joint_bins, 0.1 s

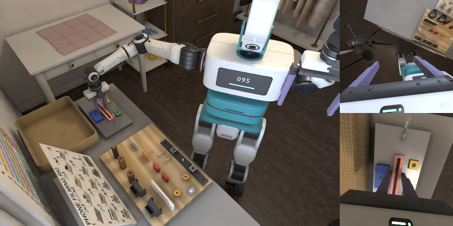R joints 110 118 -121 77 -96 75 -96, 152 -716 40, 0 0 -100, -85 52 -1, 36. L joints 162 33 -117 90 147 -109 52, 325 183 536, 0 0 -100, 0 -100 0, 128. Torso joints 385. Base. Camera 915 -40 1052, -63 -22 -75, -32 95 -1

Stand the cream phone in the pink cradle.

126 129 133 130 128 131 128 88 128 128 128 128 128 128 128 255 128 128 128 128
